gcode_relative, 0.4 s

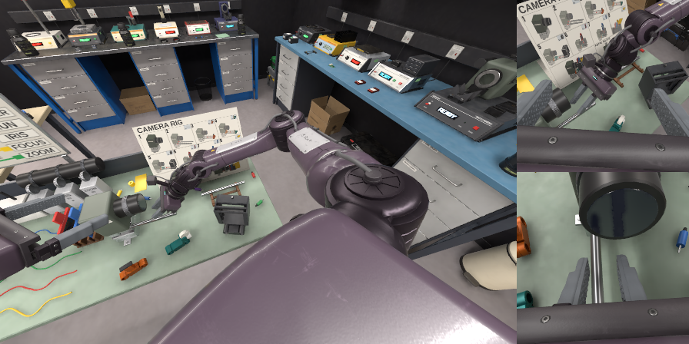R 581 0 86, 33 69 -64, 90 -43 0, 30. L 471 81 365, 34 -78 -53, -92 -38 -3, 110. Base. Camera 108 -54 678, 43 -45 -78, -72 -69 0

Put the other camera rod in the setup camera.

T1 G91 G1 X-4.1 Y-89.1 Z8.5 A0.3 B-0.3 C-0.1 S29.8
T2 G91 G1 X0.0 Y-0.7 Z0.0
